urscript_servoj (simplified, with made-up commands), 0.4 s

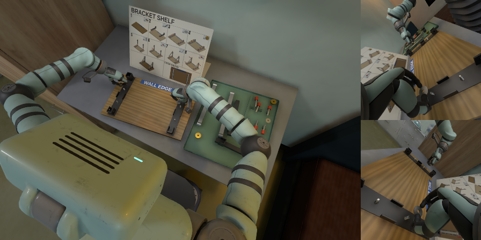R joints 75 21 -65 78 96 -64 0, 490 111 65, 0 0 -100, 13 99 0, 9, tips 14 23 91, 15 53 92, 5 36 55. L joints 32 87 -40 89 144 -67 -55, 448 423 63, -1 -1 -100, -39 92 -1, 10, tips 14 -23 91, 15 -53 92, 5 -38 54. Torso joints 232. Base. Camera 149 -118 833, 31 22 -92, 46 -89 -5
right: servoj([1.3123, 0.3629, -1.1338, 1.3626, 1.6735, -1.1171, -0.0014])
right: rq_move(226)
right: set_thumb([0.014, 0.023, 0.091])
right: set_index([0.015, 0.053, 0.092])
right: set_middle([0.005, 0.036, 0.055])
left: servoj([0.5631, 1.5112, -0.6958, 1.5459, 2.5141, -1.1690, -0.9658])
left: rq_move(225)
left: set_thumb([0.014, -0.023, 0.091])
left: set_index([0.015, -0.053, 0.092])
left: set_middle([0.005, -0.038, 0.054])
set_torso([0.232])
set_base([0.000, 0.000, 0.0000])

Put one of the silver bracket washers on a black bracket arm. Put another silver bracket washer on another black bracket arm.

right: rq_move(255)
right: set_thumb([0.015, 0.027, 0.089])
right: set_index([0.016, 0.050, 0.090])
right: set_middle([0.005, 0.036, 0.056])
left: rq_move(255)
left: set_thumb([0.014, -0.026, 0.089])
left: set_index([0.016, -0.049, 0.090])
left: set_middle([0.005, -0.037, 0.055])
set_base([0.000, 0.000, -0.0003])
